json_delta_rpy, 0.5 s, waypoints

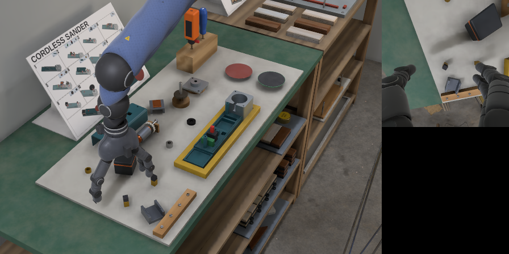R 830 152 94, 0 0 -100, -61 -79 -1, 138, tips 0 -81 177, 15 79 178, -15 79 179. Base. Camera 438 1167 1158, 15 -76 -63, -98 -19 0

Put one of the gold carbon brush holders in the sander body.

{"arm": {"position": {"x": -1.0, "y": 1.1, "z": -17.1}, "rotation": {"roll": 0.0, "pitch": -0.1, "yaw": 0.0}, "grip": 0.69, "thumb": {"thumb_x": 0.0, "thumb_y": 13.6, "thumb_z": 0.0}, "index": {"index_x": 0.0, "index_y": -22.1, "index_z": -0.2}, "middle": {"middle_x": 0.0, "middle_y": -20.7, "middle_z": -0.2}}, "base": {"forward": 0.0, "left": -0.1, "turn_left": 0.0}}
